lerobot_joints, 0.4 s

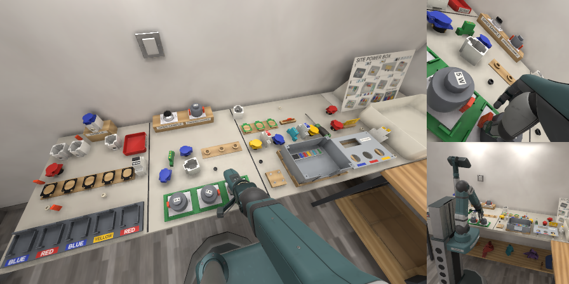R joints -87 1 140 2 -3, 66 408 54, 3 0 -100, 1 100 0, 17, tips 15 25 124, 15 69 126, 7 44 72. Torso joints 492. Base. Head 76 55. Camera -43 243 633, 14 56 -82, 97 -24 0
{"j1.pos": -87.3, "j2.pos": 0.7, "j3.pos": 140.2, "j4.pos": 2.0, "j5.pos": -2.7, "grip.pos": 17, "thumb_x.pos": 15.4, "thumb_y.pos": 24.8, "thumb_z.pos": 124.3, "index_x.pos": 15.5, "index_y.pos": 69.3, "index_z.pos": 125.8, "middle_x.pos": 6.7, "middle_y.pos": 43.6, "middle_z.pos": 72.3, "t1.pos": 492.1, "forward.pos": 0.0, "left.pos": 0.0, "turn_left.pos": 0.0, "pan.pos": 76.1, "tilt.pos": 55.0}

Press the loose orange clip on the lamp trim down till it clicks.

{"j1.pos": -87.5, "j2.pos": 3.0, "j3.pos": 137.6, "j4.pos": 2.5, "j5.pos": -2.9, "grip.pos": 17, "thumb_x.pos": 15.3, "thumb_y.pos": 24.2, "thumb_z.pos": 124.3, "index_x.pos": 15.5, "index_y.pos": 69.1, "index_z.pos": 125.7, "middle_x.pos": 6.7, "middle_y.pos": 43.6, "middle_z.pos": 74.0, "t1.pos": 492.0, "forward.pos": 0.0, "left.pos": 0.0, "turn_left.pos": 0.0, "pan.pos": 76.1, "tilt.pos": 54.9}
